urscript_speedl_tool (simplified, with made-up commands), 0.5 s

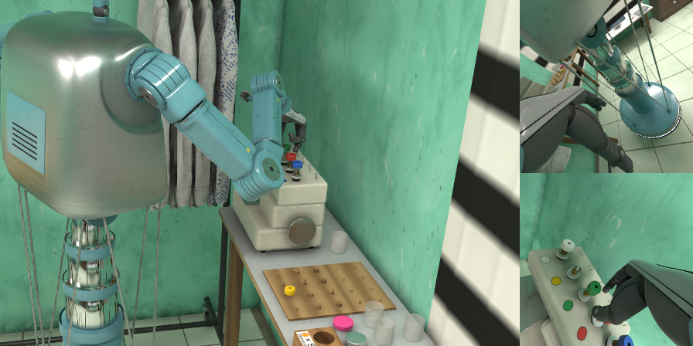R 126 738 1887, 0 100 0, 79 0 61, 18, tips 16 24 124, 15 71 125, 6 43 74. L -458 923 1981, -6 100 6, -62 -9 78, 96, tips 15 12 123, 21 -106 124, 4 -106 125. Base. Camera 1752, 3 40 92, 100 -6 0

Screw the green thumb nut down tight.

right: speedl(in_tool([0.087, 0.029, 0.000, 0.00, 0.00, 0.01]), a=5)
right: rq_move(209)
right: set_thumb([0.000, 0.000, 0.000])
right: set_index([0.000, 0.000, 0.000])
right: set_middle([0.000, 0.000, 0.000])
left: speedl(in_tool([0.000, 0.000, 0.000, 0.00, 0.00, 0.00]), a=5)
left: rq_move(0)
left: set_thumb([0.000, 0.000, 0.000])
left: set_index([0.000, 0.000, 0.000])
left: set_middle([0.000, 0.000, 0.000])
set_base([0.000, 0.000, -0.002])
